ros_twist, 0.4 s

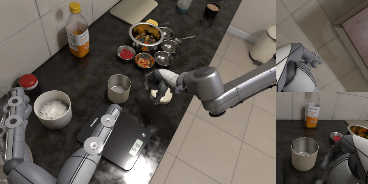R 529 -402 105, 26 29 -92, 78 -62 3, 14, tips 16 29 122, 18 70 123, 7 47 80, -11 43 72. L 545 -62 480, 43 -90 3, -90 -43 5, 104, tips 9 10 133, 25 -112 135, 7 -113 135, -11 -113 131. Camera 424 32 726, 18 -55 -81, -86 -49 14

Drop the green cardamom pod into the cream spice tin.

right_twist: {linear: {x: -0.064, y: 0.027, z: -0.018}, angular: {x: -0.28, y: 0.21, z: 0.07}}
right_gripper: {position: 0.010}
right_thumb: {thumb_x: -0.001, thumb_y: 0.008, thumb_z: -0.003}
right_index: {index_x: -0.001, index_y: -0.005, index_z: -0.003}
right_middle: {middle_x: 0.000, middle_y: 0.000, middle_z: 0.000}
right_ring: {ring_x: 0.000, ring_y: 0.000, ring_z: -0.003}
left_twist: {linear: {x: 0.000, y: 0.000, z: 0.000}, angular: {x: 0.00, y: 0.00, z: 0.00}}
left_gripper: {position: 0.104}
left_thumb: {thumb_x: 0.000, thumb_y: 0.000, thumb_z: 0.000}
left_index: {index_x: 0.000, index_y: 0.000, index_z: 0.000}
left_middle: {middle_x: 0.000, middle_y: 0.000, middle_z: 0.000}
left_ring: {ring_x: 0.000, ring_y: 0.000, ring_z: 0.000}
